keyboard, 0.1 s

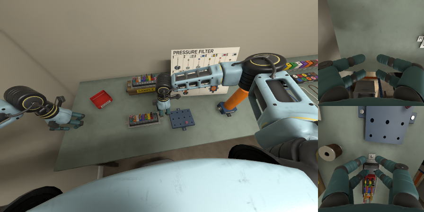R 21 541 299, 0 100 0, 27 0 -96, 18, tips 19 -17 131, 19 17 131, -19 17 131, -19 -17 131. L -404 487 188, 0 100 0, 98 0 19, 20, tips 19 18 109, 19 -18 109, -19 -18 109, -19 18 109. Base. Head -11 58. Camera 623, 0 85 52, 100 0 0

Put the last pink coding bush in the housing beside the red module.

R> d21 s7 e5 L> x1
